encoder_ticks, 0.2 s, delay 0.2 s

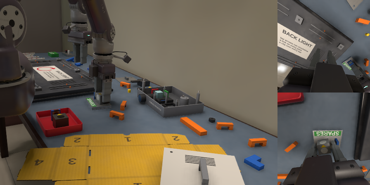R joints -39 37 34 74 0 35 -145, 404 92 36, 0 0 -100, -7 100 0, 50. L joints 23 17 33 96 0 34 3, 403 337 116, 1 0 -100, 45 -89 0, 26. Torso joints 582. Base. Camera 45 -769 360, 48 82 -31, 87 -49 6
1602,2464,2435,2889,2050,2449,397,50,2314,2236,2419,3142,2052,2440,2081,26,582,0,0,2048

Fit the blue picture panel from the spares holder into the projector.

1601,2465,2435,2888,2049,2449,398,10,2314,2237,2419,3141,2053,2441,2081,18,582,0,0,2048
